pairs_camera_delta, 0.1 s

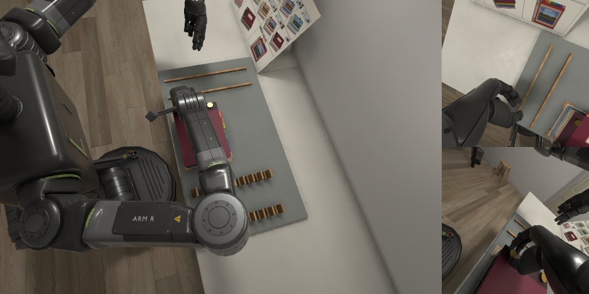R -141 -128 783, -9 33 94, -33 -90 28, 10, tips 15 34 124, 24 60 125, 6 59 125, -9 40 58, -21 40 52. L -87 -355 795, -21 90 39, -9 38 -92, 15, tips 15 -32 125, 24 -62 126, 6 -62 126, -10 -41 66, -21 -40 59. Base. Camera 1592, 9 -32 -94

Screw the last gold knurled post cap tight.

R: position x=+0 y=-1 z=+0 rotation rx=-1.5 ry=+4.6 rz=+15.3 grip=-10 thumb thumb_x=+2 thumb_y=+14 thumb_z=-5 index index_x=-1 index_y=-6 index_z=-2 middle middle_x=+0 middle_y=-7 middle_z=-3 ring ring_x=+0 ring_y=+0 ring_z=+0 little little_x=+0 little_y=+1 little_z=-1 | L: position x=+0 y=+0 z=+0 rotation rx=+0.1 ry=+0.0 rz=+0.0 grip=-1 thumb thumb_x=+0 thumb_y=+0 thumb_z=+0 index index_x=+0 index_y=+1 index_z=+0 middle middle_x=+0 middle_y=+0 middle_z=+0 ring ring_x=+0 ring_y=+0 ring_z=-1 little little_x=+0 little_y=+0 little_z=-1 | base forward=+0 left=+0 turn_left=+0.0
